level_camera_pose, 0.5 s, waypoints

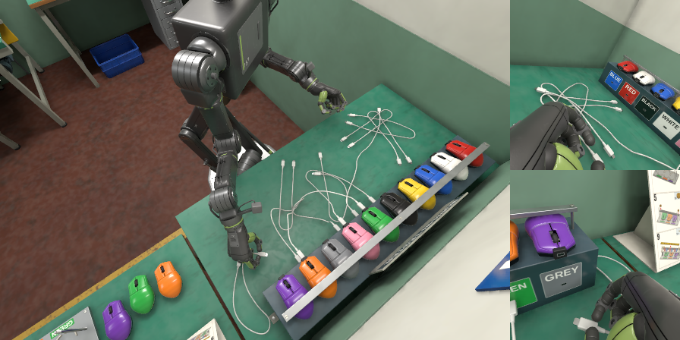R -28 802 140, 51 85 -9, -18 0 -98, 2, tips 19 33 107, 19 56 109, 6 45 63, -10 43 56, -22 42 51. L 269 759 658, 16 47 -87, -98 0 -18, 10, tips 17 -29 106, 17 -65 108, 6 -43 74, -10 -40 66, -21 -39 59. Base. Camera 855, -5 87 48, 100 5 0
R493701285551585491482500402002t500500500i500500500m500500500r500500500l500500500 L567690414516547413402500482010t500500500i500500500m500500500r500500500l500500500 B500500500

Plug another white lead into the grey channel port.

R496699285536585462427500432000t501514492i502486491 L567690415516547413402500482010t500501500l501500499
